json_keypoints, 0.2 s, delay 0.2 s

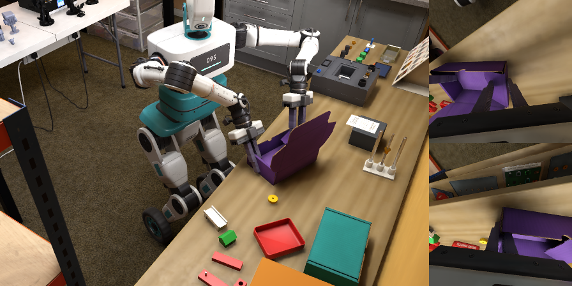R 493 -75 20, 58 -6 -82, 10 100 0, 9. L 495 137 66, 33 -25 -91, 8 97 -23, 39. Base. Camera 1157 -957 1064, -54 53 -65, 68 73 2
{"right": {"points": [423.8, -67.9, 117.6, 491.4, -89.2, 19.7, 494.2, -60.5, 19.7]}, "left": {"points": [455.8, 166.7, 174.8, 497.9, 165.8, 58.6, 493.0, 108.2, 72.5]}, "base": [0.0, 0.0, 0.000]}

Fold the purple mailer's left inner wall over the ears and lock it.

{"right": {"points": [424.3, -67.8, 116.3, 491.5, -84.6, 17.8, 493.3, -64.4, 17.7]}, "left": {"points": [451.8, 151.3, 139.5, 514.4, 163.5, 33.7, 509.4, 105.4, 40.4]}}
